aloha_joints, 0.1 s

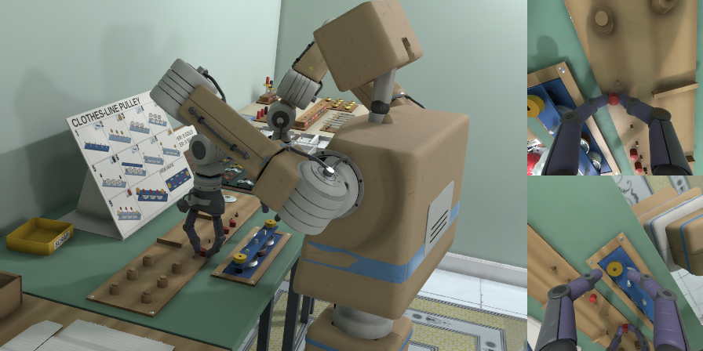R joints 133 9 -114 124 -55 24 53, 296 -112 69, 0 0 -100, -88 48 0, 36, tips 0 -27 146, 0 26 147. L joints 121 2 -117 102 -59 21 6, 361 81 21, 0 0 -100, 100 -7 0, 12, tips 0 12 145, 0 -16 146. Torso joints 372. Base. Camera -325 1147 635, 44 -84 -32, -87 -49 9
[2.106, 0.028, -2.039, 1.787, -1.036, 0.361, 0.106, 0.09, 0.000, 0.012, 0.145, 0.000, -0.016, 0.146, 2.325, 0.158, -1.987, 2.156, -0.952, 0.411, 0.918, 0.29, 0.000, -0.027, 0.146, 0.000, 0.026, 0.147, 0.372, 0.000, 0.000, 0.000]

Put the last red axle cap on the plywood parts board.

[2.103, 0.027, -2.040, 1.788, -1.034, 0.356, 0.108, 0.07, 0.000, 0.011, 0.145, 0.000, -0.015, 0.146, 2.324, 0.158, -1.989, 2.153, -0.953, 0.411, 0.912, 0.29, 0.000, -0.027, 0.146, 0.000, 0.026, 0.147, 0.372, 0.000, 0.000, 0.000]
